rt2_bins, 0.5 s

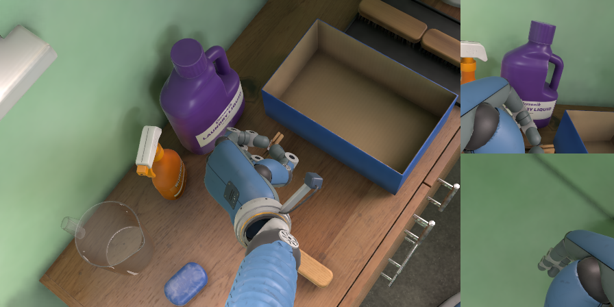R 646 -399 470, 66 75 -9, 74 -66 -7, 154, tips 26 -17 196, 37 167 199, 7 168 200, -22 168 194. L 761 33 87, 6 -67 -74, -100 -10 0, 0, tips 30 -57 176, 33 -88 179, 11 -72 102, -18 -69 91. Camera 446 335 1162, 32 -21 -92, -79 -60 -13

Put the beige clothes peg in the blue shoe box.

0 128 128 128 128 128 128 0 128 128 128 128 128 128 128 128 128 128 128 128 126 118 151 105 126 131 255 128 129 128 128 127 128 128 128 130 128 130 132
